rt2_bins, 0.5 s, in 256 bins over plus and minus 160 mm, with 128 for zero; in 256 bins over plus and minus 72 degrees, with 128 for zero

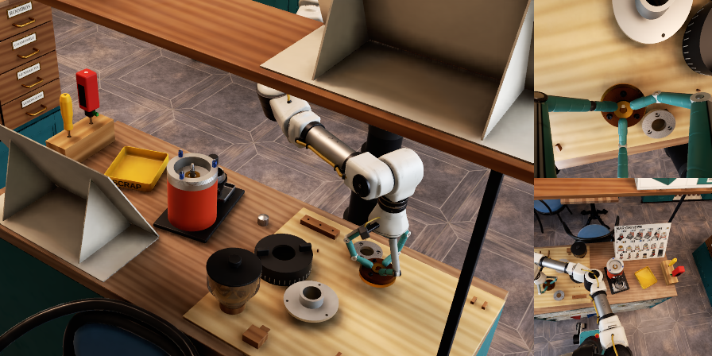R 483 222 882, -1 0 -100, -70 -72 1, 25, tips 0 -16 166, 18 10 167, -17 10 167. Base. Camera 1653 625 1991, -70 -42 -58, -55 83 6

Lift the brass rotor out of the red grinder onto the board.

0 127 141 106 128 128 126 241 128 128 128 128 128 128 128 128 128 128 128 128
